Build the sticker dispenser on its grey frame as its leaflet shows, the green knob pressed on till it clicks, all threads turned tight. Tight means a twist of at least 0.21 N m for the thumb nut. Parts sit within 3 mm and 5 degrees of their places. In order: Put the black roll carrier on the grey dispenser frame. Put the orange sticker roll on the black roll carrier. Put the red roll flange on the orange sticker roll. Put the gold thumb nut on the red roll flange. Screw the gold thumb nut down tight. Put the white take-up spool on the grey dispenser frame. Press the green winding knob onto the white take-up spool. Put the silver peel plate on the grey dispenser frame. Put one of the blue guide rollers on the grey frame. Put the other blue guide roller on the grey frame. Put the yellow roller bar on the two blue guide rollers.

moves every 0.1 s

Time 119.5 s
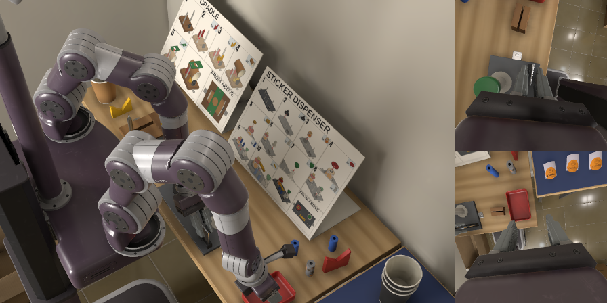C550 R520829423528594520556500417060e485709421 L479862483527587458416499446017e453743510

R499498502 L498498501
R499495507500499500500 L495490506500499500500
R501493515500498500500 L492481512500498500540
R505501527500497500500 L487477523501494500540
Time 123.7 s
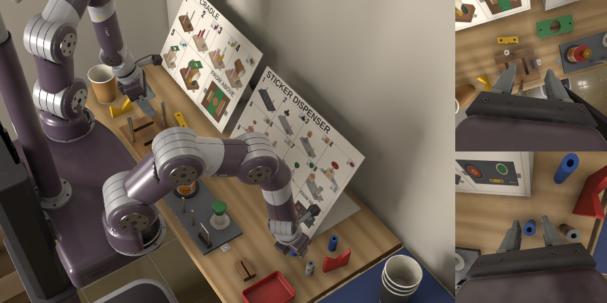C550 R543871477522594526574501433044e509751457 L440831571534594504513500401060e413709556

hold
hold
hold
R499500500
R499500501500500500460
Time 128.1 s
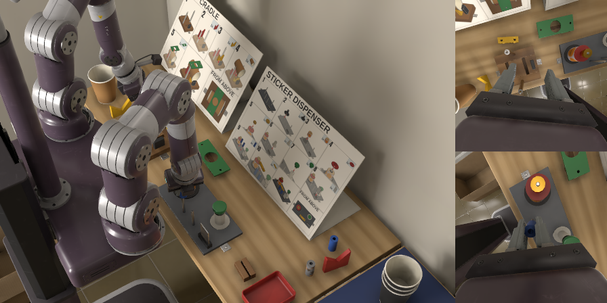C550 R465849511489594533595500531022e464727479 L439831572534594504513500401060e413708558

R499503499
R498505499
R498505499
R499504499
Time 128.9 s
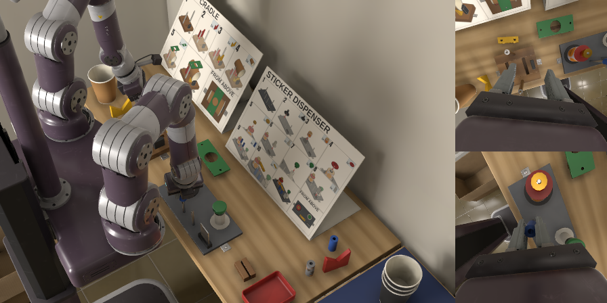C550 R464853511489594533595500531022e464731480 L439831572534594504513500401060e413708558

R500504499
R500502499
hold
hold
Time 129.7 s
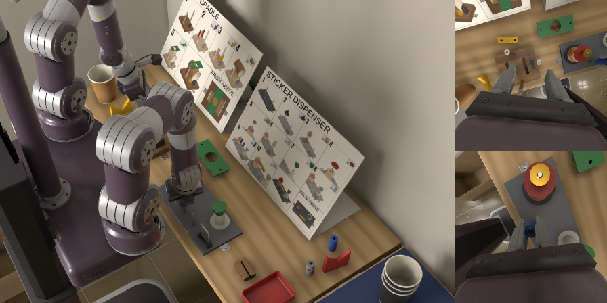C550 R464861511489594532595500531022e465738481 L439831572534594504513500401060e413708558

R500520499
R500518499e503518508
R500514498e503514508
R500511499e502510507
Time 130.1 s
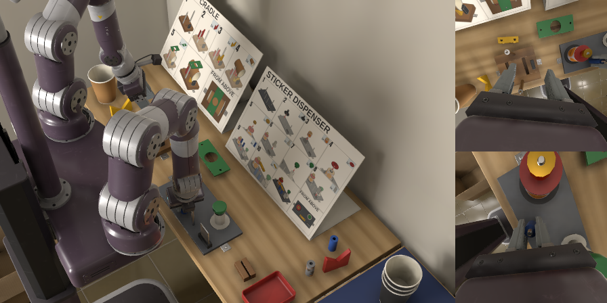C550 R464869511489594533595500531022e466745484 L439831572534594504513500401060e413708557

Re501505504
R500501499
hold
hold
R500499499
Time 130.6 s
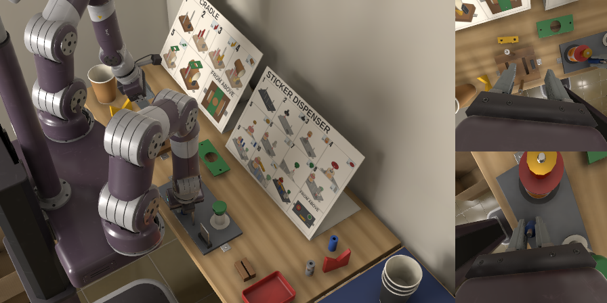C550 R464869511489594533595500531022e467747485 L439831572534594504513500401060e413708557

hold
hold
hold
R500500499500500500515
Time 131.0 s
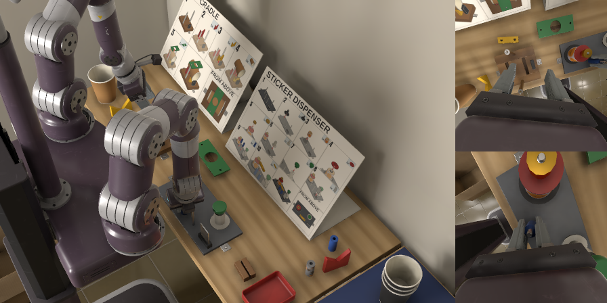C550 R464869511489594533595500531022e467747485 L439831572534594504513500401060e413708557

hold
hold
hold
R500495498
R501486494500501500500
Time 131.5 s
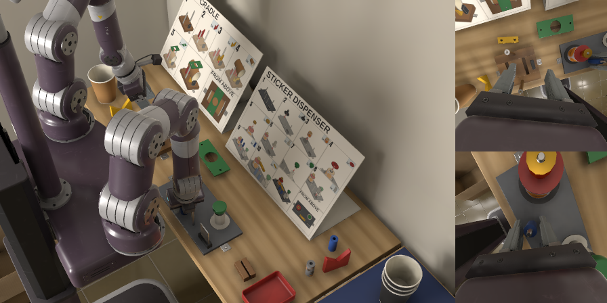C550 R464869511489594533595500531037e467746485 L439831572534594504513500401060e413708557

R505475489500504500500
R511466485499508500497
R519462482499512500500
R530466481499514500500
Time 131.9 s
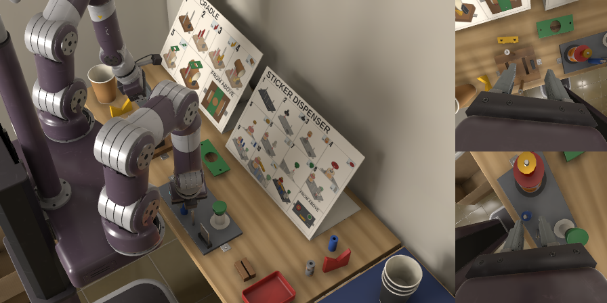C550 R469855505493594533598500520034e468733478 L439831572534594504513500401060e413708558

R539475482499516500500
R545485484499517500500
R548493485498517500500
R548498486498518499500
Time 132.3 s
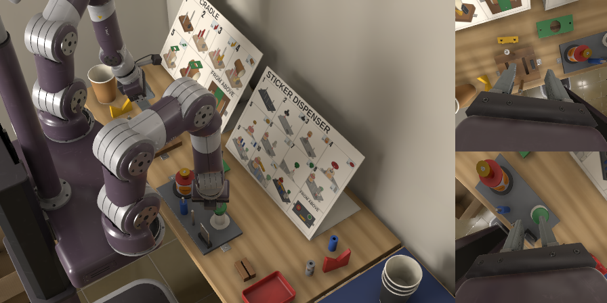C550 R488848498501594533600501496034e478725470 L439831571534594504513500401060e413708558

R548499487499518499500
R547499487499518499500
R547500487498518499500
R547500487498518500500
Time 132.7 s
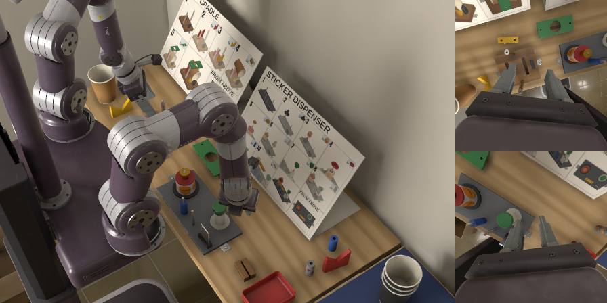C550 R508848493509595530595501470034e489726467 L439831571534594504513500401060e413708557

R547499486499518500500
R547499487499518499500
R548499486499518499500
R549499486499518499500
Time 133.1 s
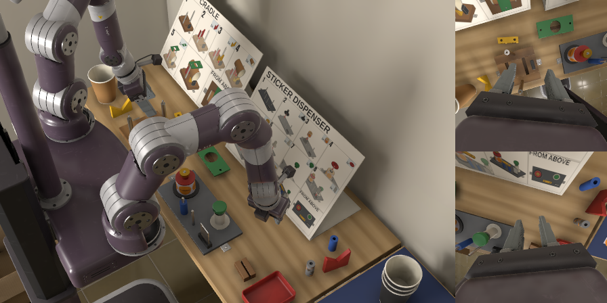C550 R529848487516595526584501446034e500727464 L439831571534594504513500401060e413708557

R550499486499517500500
R552500486499517500500
R550502486499517500500
R545505489499514499500
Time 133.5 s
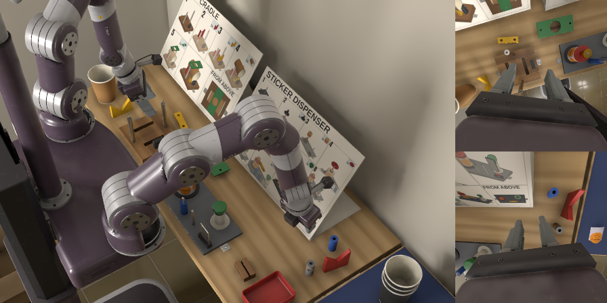C550 R550849481520596520568501427034e512729461 L440831571534594504513500401060e413708557

R541508491499512499500
R532512494499510499500
R523516497499508499500
R514513500500505499500
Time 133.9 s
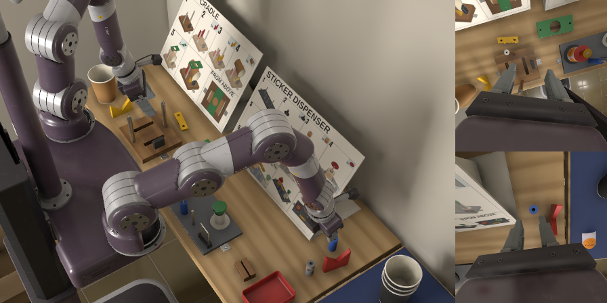C550 R562853478523596517557500418034e517738460 L439831571534594504513500401060e413708557

R506506501
hold
hold
hold
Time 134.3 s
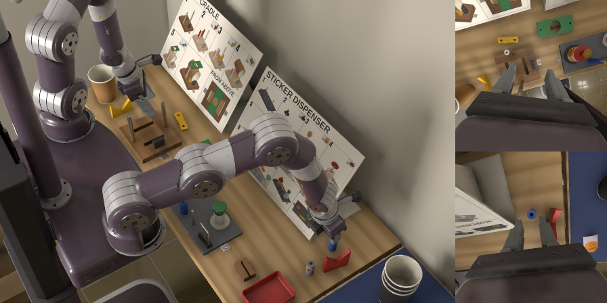C550 R565856478524596516555500416034e518740460 L439831571534594504513500401060e413708557

hold
hold
R498500500
hold
hold
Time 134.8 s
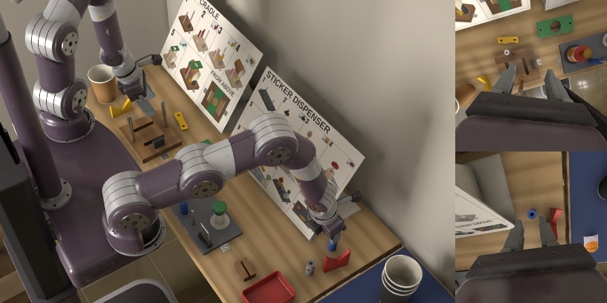C550 R565856479524596516555500416034e518741461 L439831571534594504513500401060e413708557

R502507500
R505516501
R506524503
R507527504
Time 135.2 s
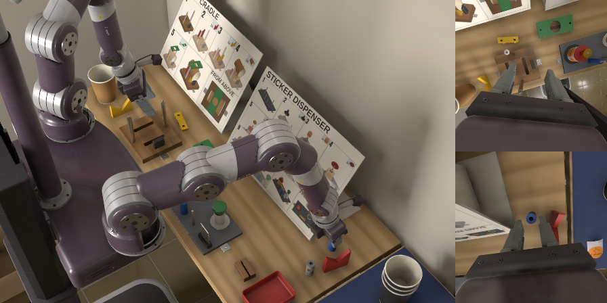C550 R567861479524596516555500417034e520747461 L439831571534594504513500401060e413708557

R506524504
R504517503
R502509502
R501503501
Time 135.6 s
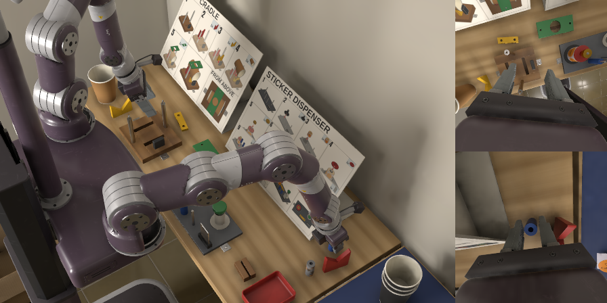C550 R569871481524596516555500417034e521756462 L440831571534594504513500401060e413708557

hold
hold
hold
R499500499500501500467
hold
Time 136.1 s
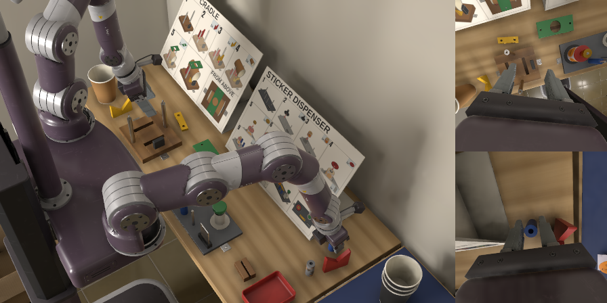C550 R569872481524596516554500416034e522756462 L439831571534594504513500401060e413708557

hold
hold
R498492500500499500500
R497481500500497500500
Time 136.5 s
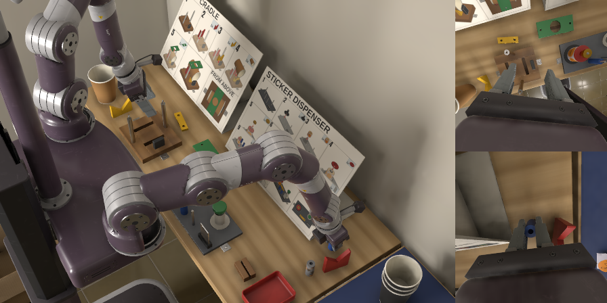C550 R569870481524596516555500417021e521755462 L440831571534594504513500401060e413708557

R491470502500493500500
R479463504500489500500
R467464506500487500500
R455473507500485501500
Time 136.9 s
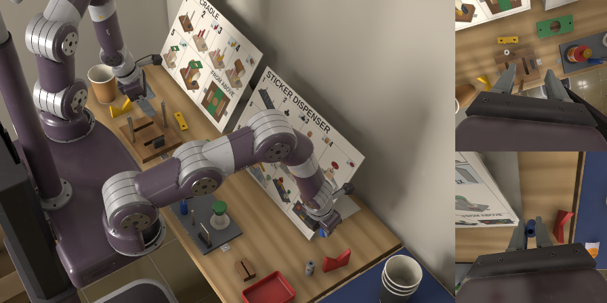C550 R560855483522596520568499427021e517740463 L439831571534594504513500401060e413708557

R448483508500483501500
R446490509500482501500e484479507
R445493509500482501500e484484509
R445494509501482501500
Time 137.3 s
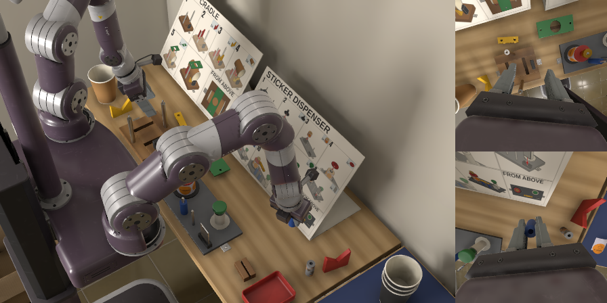C550 R538850488516596524585499447021e510730466 L439831572534594504513500401060e413708557

R446494508501482501500
R447494508500482501500
R448495508500482501500
R448494508500482501500
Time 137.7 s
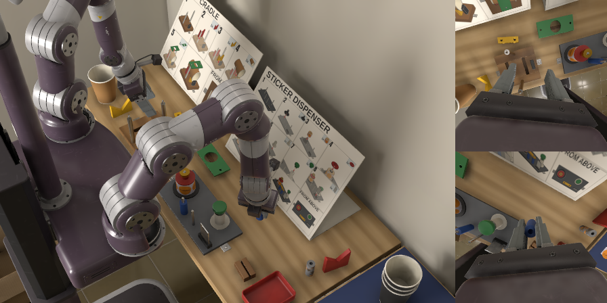C550 R516848492509596527596499471021e500725469 L439831571534594504513500401060e413708557

R447494508501482501500
R446494508501481501500
R446494508500482501500
R445494508500483501500
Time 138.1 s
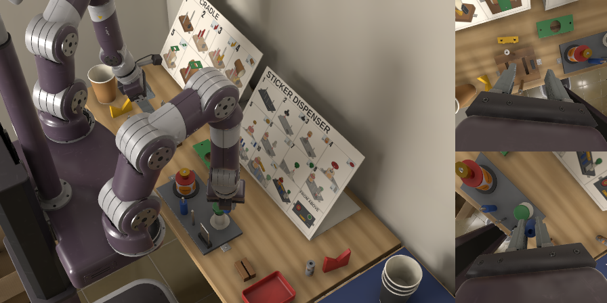C550 R493845496502596528600499497021e488722474 L439831571534594504513500401060e413708557

R446496508500484501500
R448499507501485501500
R457505506501488501500
R473513503500492501500
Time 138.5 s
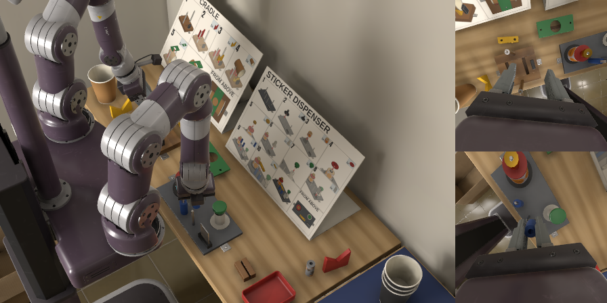C550 R473846500496596528599499516021e474721479 L439831572534594504513500401060e413708557

R487513501
R496508499
hold
hold
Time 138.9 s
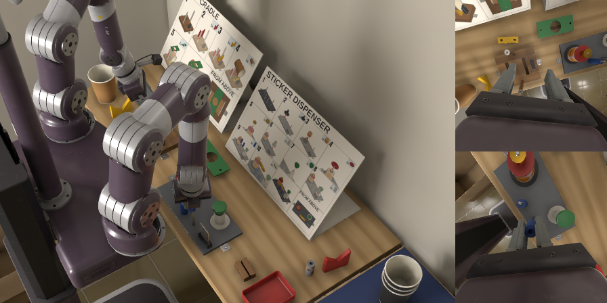C550 R472850500495596528598500518021e474725482 L439831572534594504513500401060e413708557

hold
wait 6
R500500499
hold
hold
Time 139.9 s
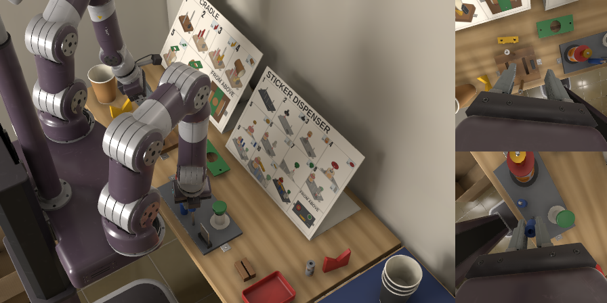C550 R472850500495596528598500518021e474725482 L439831572534594504513500401060e413708557

hold
R499500499
R499503499
R500505499500499499500
R500505499
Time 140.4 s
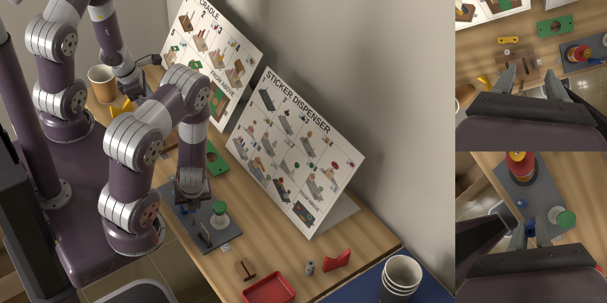C550 R472851500495596528598500519021e474727482 L439831572534594504513500401060e413708557

R500504500
R500504500
R499504499
R499504499
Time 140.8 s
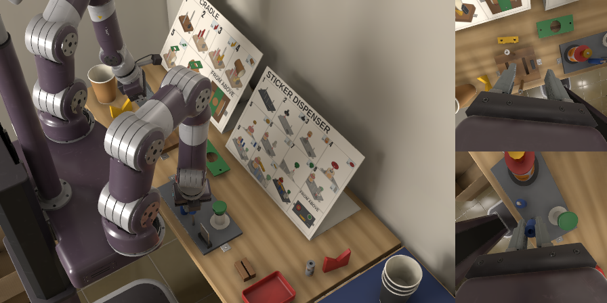C550 R471853500495596528598499519021e474729483 L439831572534594504513500401060e413708557

R500503499
R500503499
hold
hold
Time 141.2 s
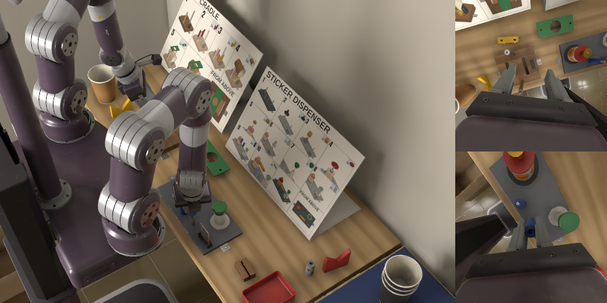C550 R472855500495596528598499519021e474730484 L439831572534594504513500401060e413708557

hold
R499507499
R500515499
R500518499
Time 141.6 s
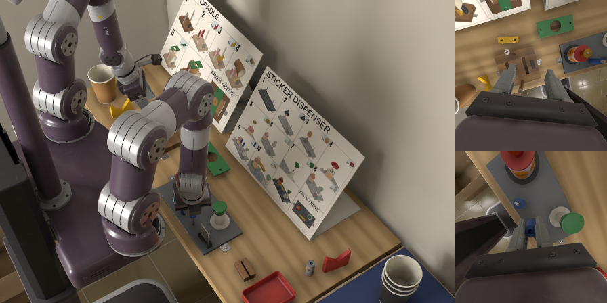C550 R472859500495596528598500519021e475734485 L439831572534594504513500401060e413708557

R500519499
R500519499
R500518499
R500515499
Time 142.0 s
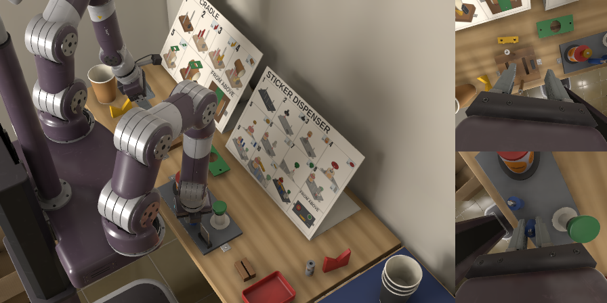C550 R472867500495596528598500519021e477743487 L439831572534594504513500401060e413708557

R500511499
hold
hold
R500500499
hold
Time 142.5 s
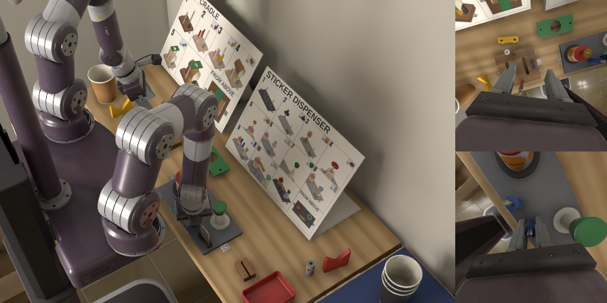C550 R472870500495596528598499519021e477745488 L439831572534594504513500401060e413708557

R500500499500500500515
hold
R499500499
hold
R500498499 L500498500
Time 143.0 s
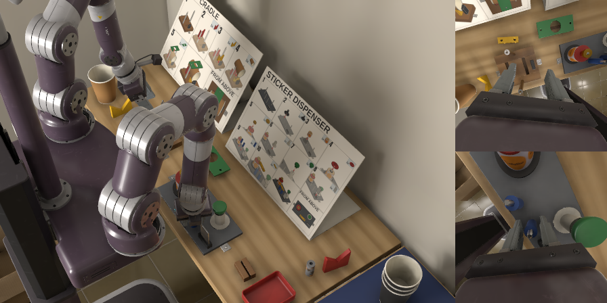C550 R472870500495596528598499519036e477746488 L439831572534594504513500401060e413708557

R501489496501501500500 L499494505500504500500
R502478492501503500524 L500491512500508500500
R505467487500507500500 L504497521500512499500
R510461482501511500500 L507505528500515499484
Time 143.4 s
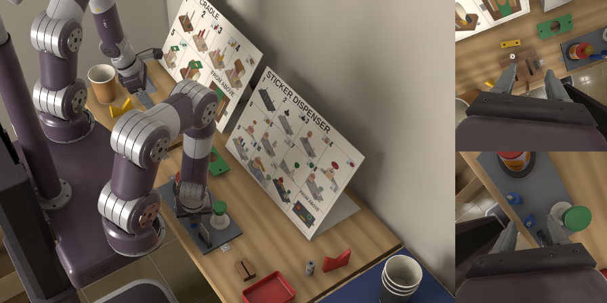C550 R472863498496596529599499516061e477737483 L440829576535594501504500400060e413707563

R516461477501514500500 L509509529500517499500
R521464473501516500500 L510510528501518499500
R525469471501517500500 L510511526501518499500
R528473470501517500500 L510510524501517499500
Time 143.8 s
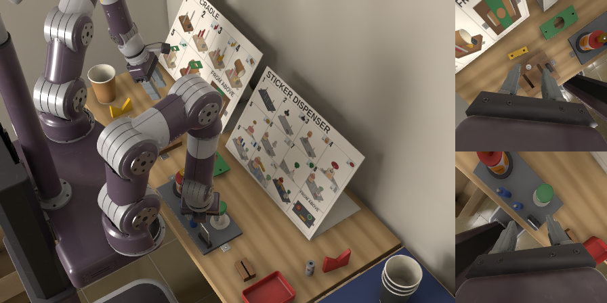C550 R480847488503595531600499494060e480722468 L444833588535593492478499402044e415714575

R530475469501518500500 L509510523501517499500
R530477468500518500500 L508510523500517499500
R531478468500517500500 L508511523500517499500
R532478468501516499500 L508511522500517499500
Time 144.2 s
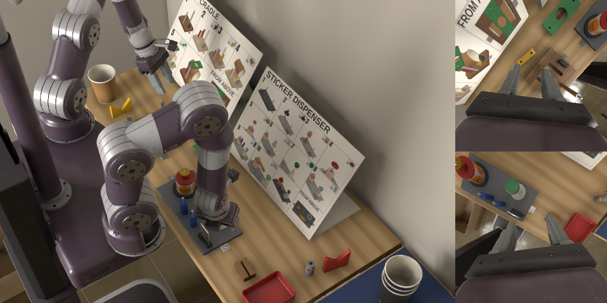C550 R495835473511594531594500466060e483712453 L448839600532593481451499413044e418723582

R533479467501516499500 L508511523500517499500
R532483469500514500500 L508511522501517499500
R525494478499510500500 L507514517501517499500
R518503487500507499500 L506518511500518499500
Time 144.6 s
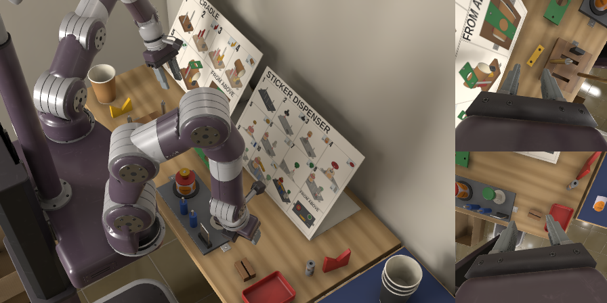C550 R507828461517594530586500449060e486706443 L451844609528592473432499427044e421735589

R510504494 L505523501500518499500
L504527491500517499500
R500499499499500500500 L503530485500516499500
R499499499 L503531485500516499500
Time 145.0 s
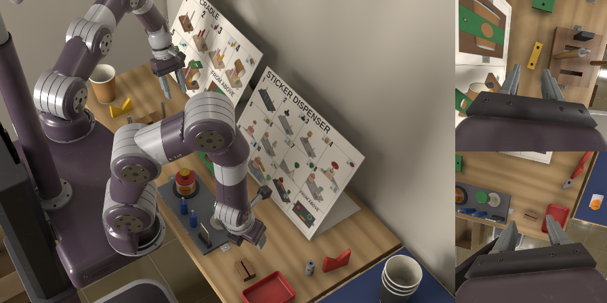C550 R510830459519594529584500446060e488708442 L454855608521592466415499448044e425747591

R499500499 L503527487500513500500
L503522489500509500500
L502512493500505499500
L500504497
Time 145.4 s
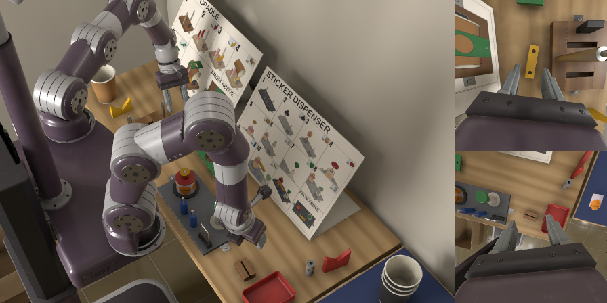C550 R510830459519594529584500446060e488708442 L455866603515591461407500464044e429755592

L499500499501500500500
hold
hold
L500499499
hold
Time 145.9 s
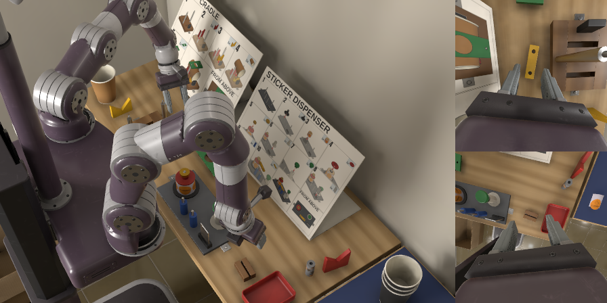C550 R510830459519594529584500446060e488708442 L455867603515591462407500464044e429755591

hold
hold
hold
L499499498
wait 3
L502507493
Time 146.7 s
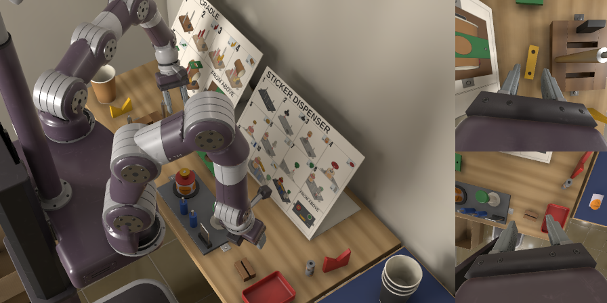C550 R510830459519594529584500446060e488708442 L455867602515591462407500464044e429755591

L504514486
L504518486
L503517489
L502512493
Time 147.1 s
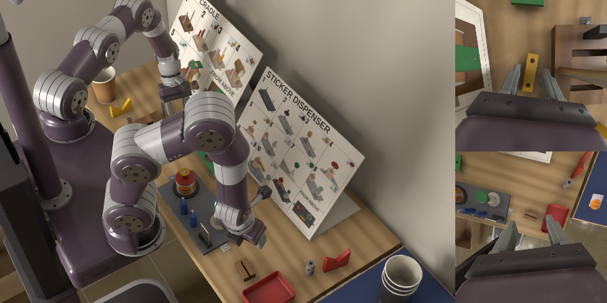C550 R510830459519594529584500446060e488708442 L457875597514591462407499464044e432760591

hold
L500500499
hold
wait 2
L499499500500500500460
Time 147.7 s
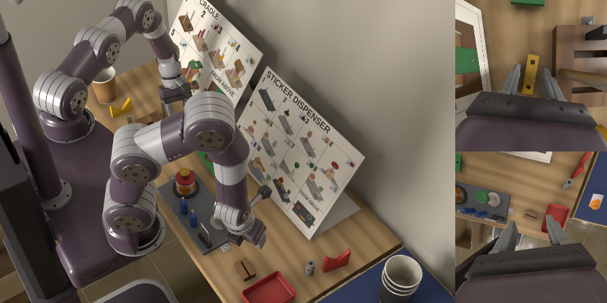C550 R510830459519594529584500446060e488708442 L457875597514591462407500464044e432761590

L499499500500500500460
L499499499500500500471
hold
L500493499
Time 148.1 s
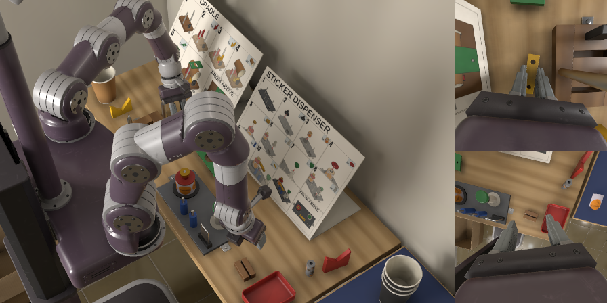C550 R510830459519594529584500446060e488708442 L457875597514591462407500464021e432761590

L500481499
L500468496500499500500
L500458489500498500500
L502456479499498500500
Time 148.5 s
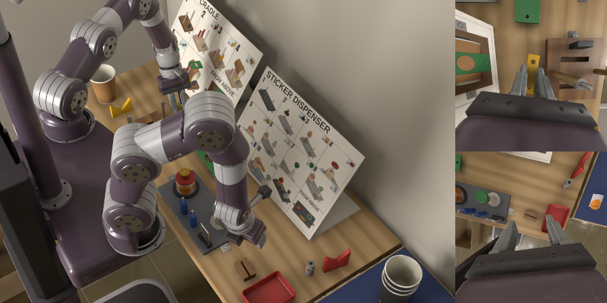C550 R510830459519594529584500446060e488708442 L457863595515592463407500462021e432749588

L503461466499498500500
L504472456499497500500
L505483449499497500500
L506491447499497500500
